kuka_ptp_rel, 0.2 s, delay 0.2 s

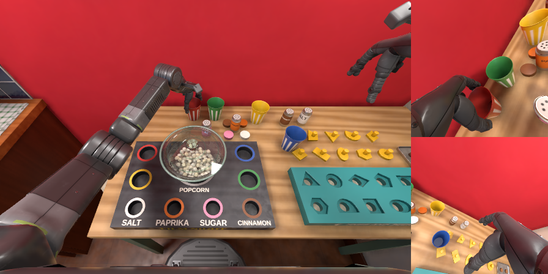R joints 65 69 -32 108 66 -97 36, 452 -404 1206, -1 0 -100, 98 -18 -1, 96, tips 15 -12 123, 24 104 125, 6 106 125, -10 40 66, -21 39 60. L joints 58 6 -39 53 38 -64 -3, 656 54 957, 0 0 -100, -87 50 0, 78, tips 15 -2 125, 24 -101 126, 6 -89 125, -10 -40 66, -22 -39 60. Torso joints 387. Base. Head 0 52. Camera 68 -3 1472, 62 0 -79, 0 -100 0

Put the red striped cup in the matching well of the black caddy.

L: GRIP(71.6)
L: SET_thumb({thumb_x 0.1, thumb_y -0.4, thumb_z 0.0})
L: SET_index({index_x -0.2, index_y 1.6, index_z -0.3})
L: SET_middle({middle_x -0.1, middle_y 0.6, middle_z 0.1})
